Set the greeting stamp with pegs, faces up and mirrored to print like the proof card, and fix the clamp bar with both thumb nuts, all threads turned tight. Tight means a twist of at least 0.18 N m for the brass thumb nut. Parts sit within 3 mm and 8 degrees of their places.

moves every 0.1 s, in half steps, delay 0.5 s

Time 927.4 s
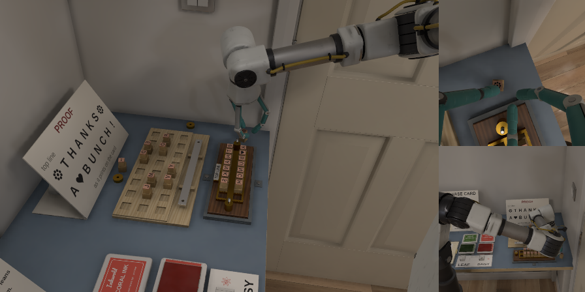C540 R527658457517596521546511412023t500473700i512507699m489507699e602566422

R494496518494542508500
R498496507
hold
hold
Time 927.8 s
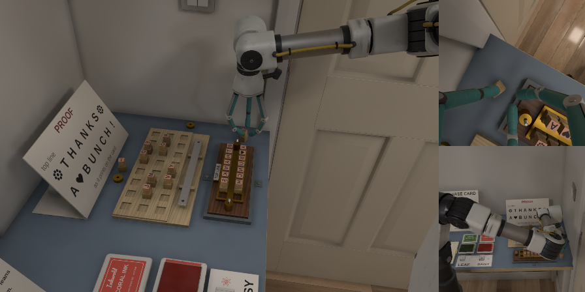C540 R525658460505600505469506405023t500473700i512507699m489507699e604566422

hold
R500510494500498503500
R499522493
R501530492
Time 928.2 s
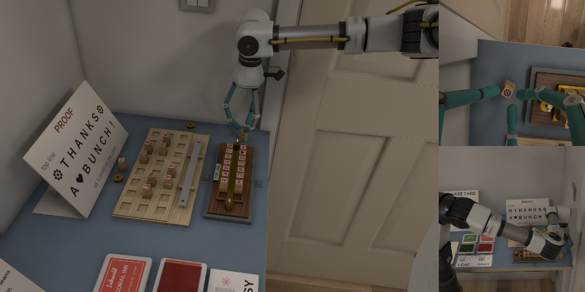C540 R524658464501600500446500416023t500473700i512507699m489507699e604567422

R500530494500498500500
R500520497
hold
hold
hold
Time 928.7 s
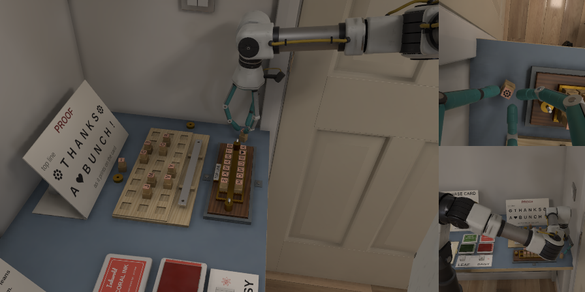C540 R524660463500600500447500415023t500473700i512507699m489507699e604567421

Rt500509499i494496500m506496500
hold
Rt500507500
Rt500504500i496498500m503498500
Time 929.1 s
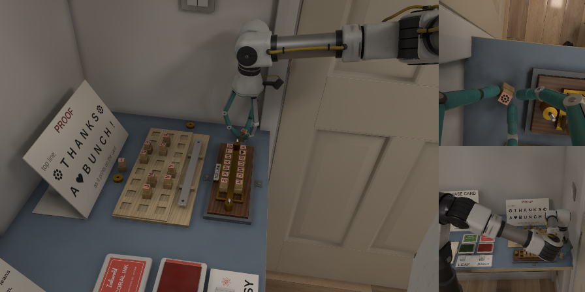C540 R523664463500600500447500415023t500473700i512507699m489507699e603569421

Rt500507500i494496499m503496500
Rt500509499i493495499m504495500
Rt500511498i493493498m504494499
Rt500512496i493492496m504493497
Rt500513495i494491495m504492496
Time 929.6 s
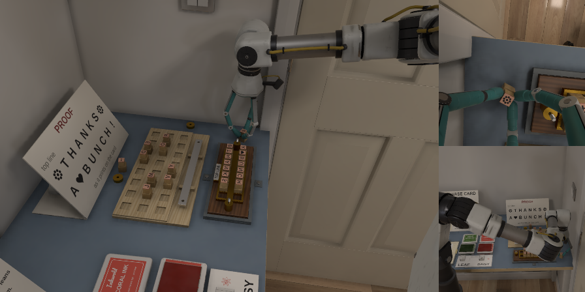C540 R523664463500600500447500415013t500479700i508505700m493505700e603569421

hold
hold
hold
R502476496
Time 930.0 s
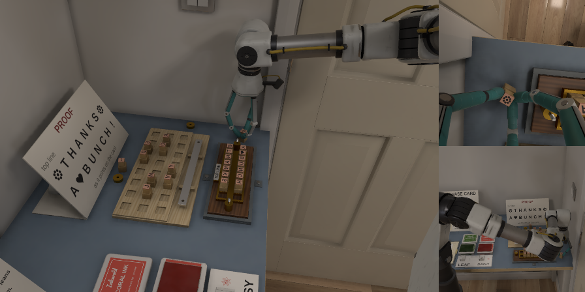C540 R523664463500600500447500415010t500481701i505505701m494504701e603569421

R502450496
R500418497
R499402490501504502500
R490404461503520503500
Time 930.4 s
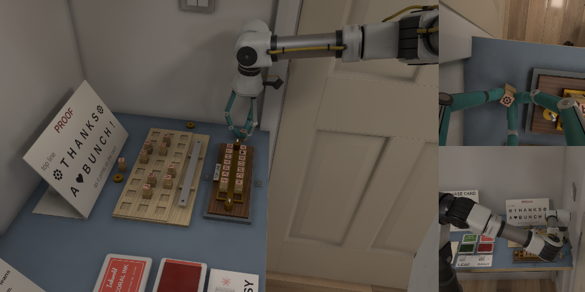C540 R523664463500600500447500415009t500481700i505505699m494504700e603569421

R483422425504536505500
R475452387505554506500
R468476367508566509500
R464494352508574512500
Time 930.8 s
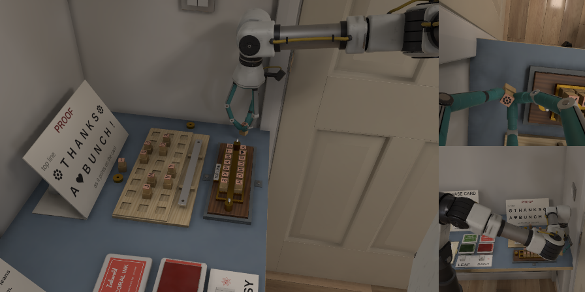C540 R523656463500600500447500415009t500481700i505505699m494504700e604566422

R463498351506576513500
R463498348503576516500
R464500349503574516500
R465504354501572517500
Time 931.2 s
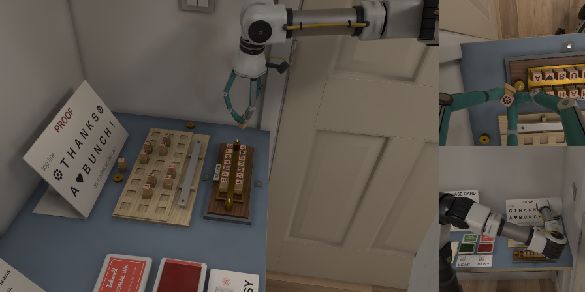C540 R519643447496600505425501433009t500481700i505505699m494504700e611560422

R468512367501568517500
R476534400500552513500
R485552436499532508500
R494560471
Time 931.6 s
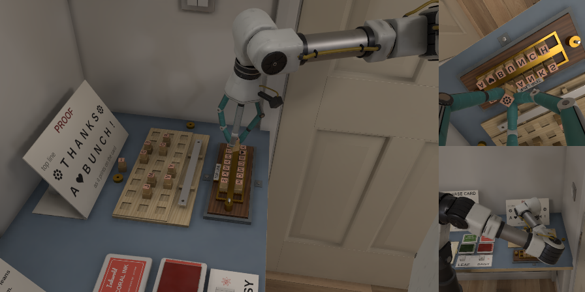C540 R513643425492599511405496468009t500481700i505505699m494504700e611566420

R498554488
R502534496
R500514497501500502500
hold
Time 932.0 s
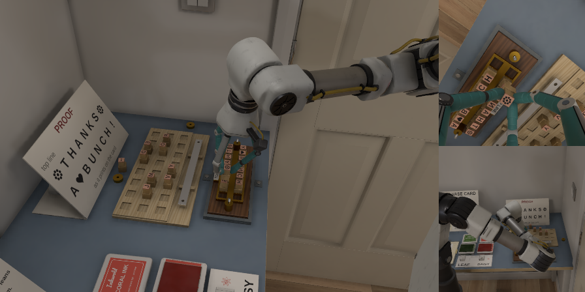C540 R508647404488598515401487504009t500481700i505505699m494504700e606582413

R500498497
hold
hold
R501502502
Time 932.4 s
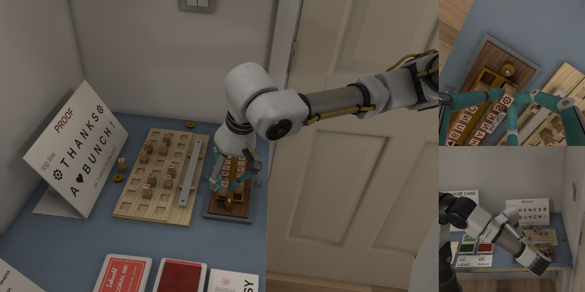C540 R507656402487598515401486508009t500481700i505505699m494504700e605587409

R501506504499500498500
R501508504
R500506500
hold
R500502497
R502500496
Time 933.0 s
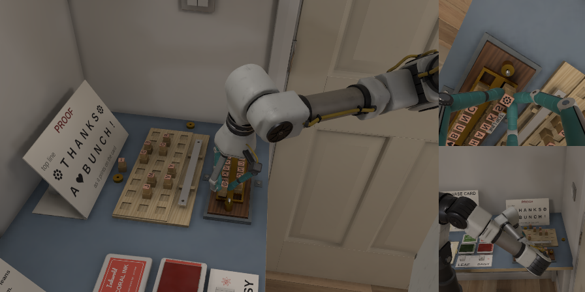C540 R507656402487598516401485508009t500481700i505505699m494504700e606587408

R502500496497500497500
R500500497491500492500
R495502504485500489500
R492504506483500486500
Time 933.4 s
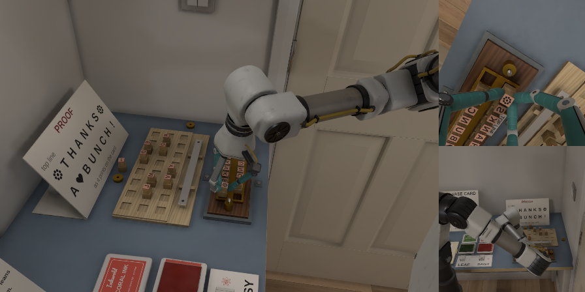C540 R507658403488598515401486508009t500481700i505505699m494504700e606588408

R492504506483500486500
R495506504487500490500
R497506503
hold
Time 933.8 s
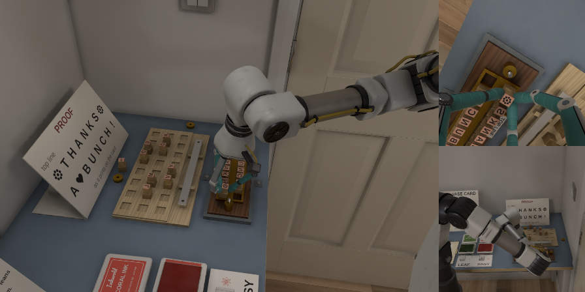C540 R507658402490599512401489508009t500482700i505505699m494504700e604588409

R500500497
hold
hold
hold
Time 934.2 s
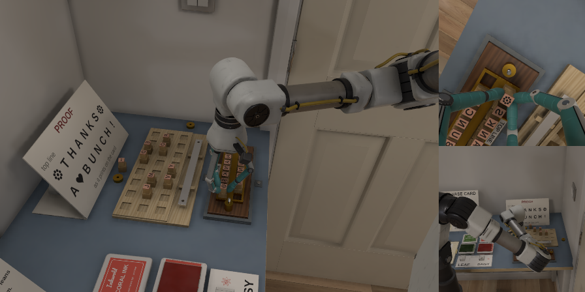C540 R507659403497600503400497509009t500481700i505505699m494504700e600588410

Rt500489500i507504500m495503500
Rt500487500i511506500m491505500
Rt500488499i510506499m488507500
Rt500494500i506503500m495503500
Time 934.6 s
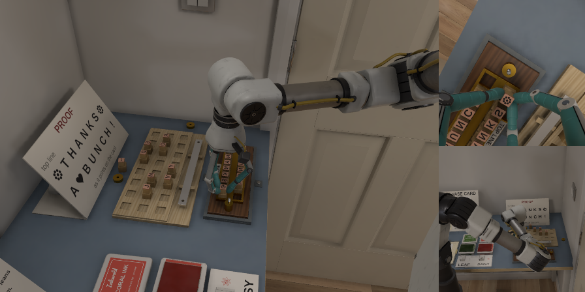C540 R506660403497600502400497509009t500481700i505505699m494504700e599588410

Rt500502500i499499500m502499500
Rt500504501i497497501m505497500
hold
Rt500502500
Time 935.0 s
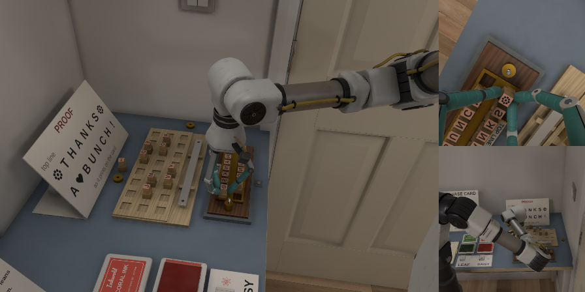C540 R506660403497600502400497509026t500471700i512508699m488507699e599588410

Ri499499500
Rt500501500
hold
hold
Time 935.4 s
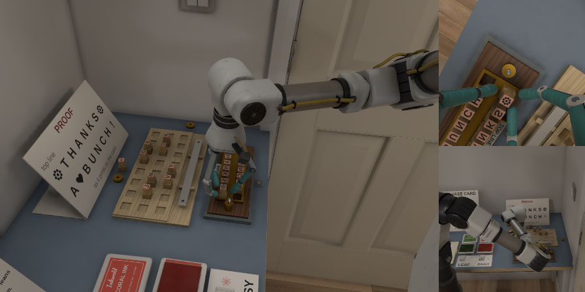C540 R506660403497600502400497509026t500472700i513508699m488508699e599588410

R502476499
R496454501502496499500
R469436510502476499500
R437438519500452497500
R399456533500426497500
R376478542500406497500
R363490548500396497500
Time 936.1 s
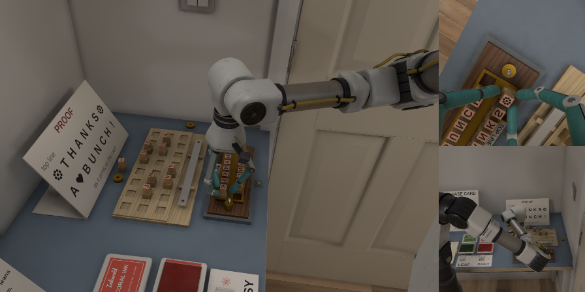C540 R507660403497600502400497509023t500473700i511507699m489507699e600588410

R360494551500392497500
R358496549502390499500
R358496549502390499500
R361496550500390500500
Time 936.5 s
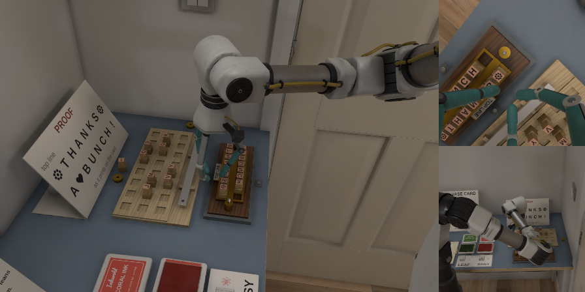C540 R498650407498600502401498485023t500473700i511507699m489507699e590586413

R365498548500394500500
R386514542501410502500
R411532531503430503500
R449544517503458503500
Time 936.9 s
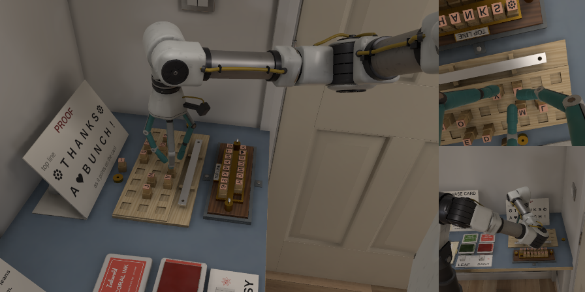C540 R470649417500600500436500423023t500473700i511507699m489507699e559580414

R478546505
R497534500
R503516497501498502500
hold
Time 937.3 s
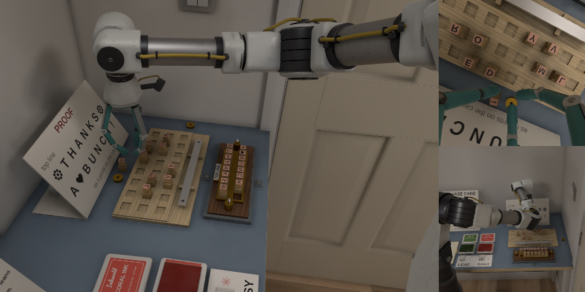C540 R449650425501600499486499401023t500473700i511507699m489507699e540574410

hold
hold
hold
hold
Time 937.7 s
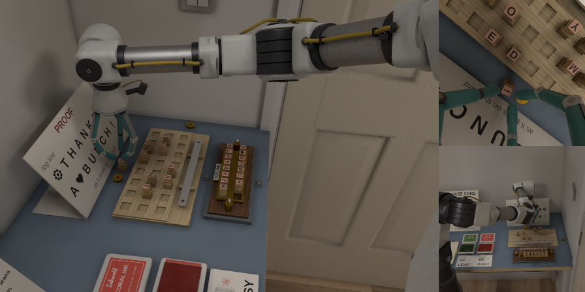C540 R442657427500600500505500400023t500473700i511507699m489507699e531573405

R502510496500494500500
R502522496500490500500
R502532496500490500500
R502532496
hold
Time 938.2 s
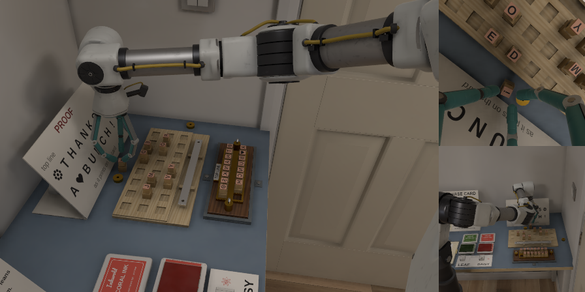C540 R442658427500600500505500400023t500473700i511507699m489507699e532574405

R502508496
hold
R500498497
hold
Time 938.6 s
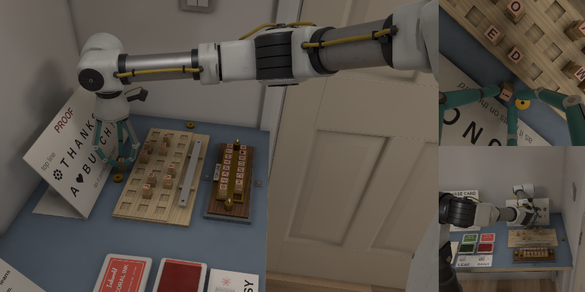C540 R443663427500600500510500401023t500473700i511507699m489507699e531575403

hold
Rt500509500i494496500m506496500
hold
Ri495497500
Rt500505499i497498500m503497500
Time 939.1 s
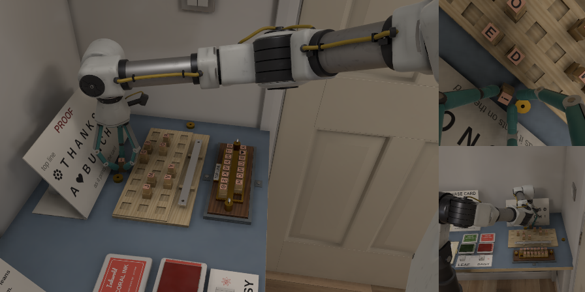C540 R443665427500600500510500401023t500473700i511507699m489507699e531576403

Rt500507498i496497499m504496499
Rt500509497i495496498m506494498
Rt500511496i495495497m507493497
Rt500512496i495493497m507491496
Rt500513496i495492496m508490495
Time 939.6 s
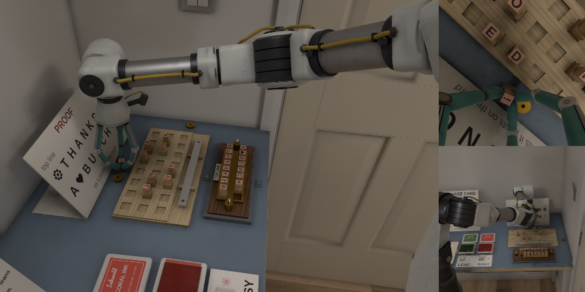C540 R443665427500600500510500401012t500479700i507505700m493505700e531576403

hold
hold
R503474497
R503450497
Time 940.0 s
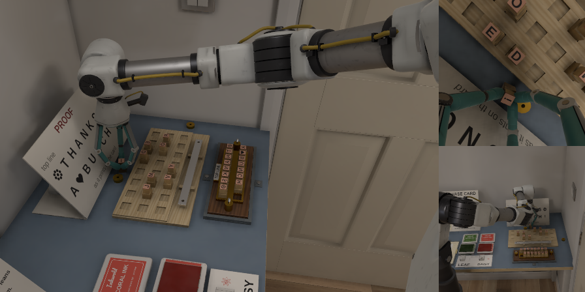C540 R442665427500600500510500401010t500481699i505505700m494505700e531576403

R503418497
R509402495501506502500
R535404483503526503500e554484546
R573422472504552505500
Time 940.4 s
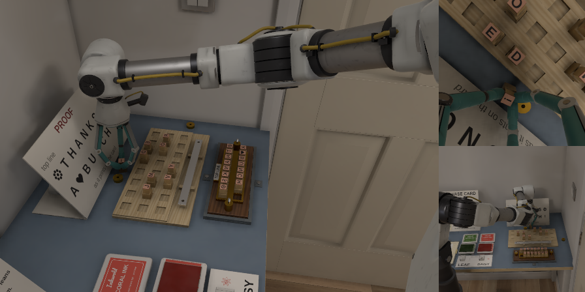C540 R443665427500600500510500401009t500481699i506504699m495505700e531576403

R611454458504576507500
R633476450505592512500
R645494445503600513500
R648498443502604514500
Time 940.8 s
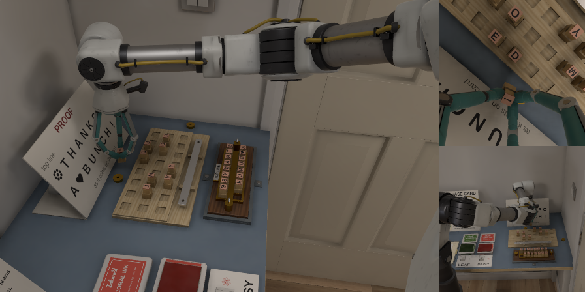C540 R443653427499600500510500400009t500481699i506504699m495505700e534573407

R648500443499604517500
R647500444497604518500
R647498444496602519500
R645498445496602519500
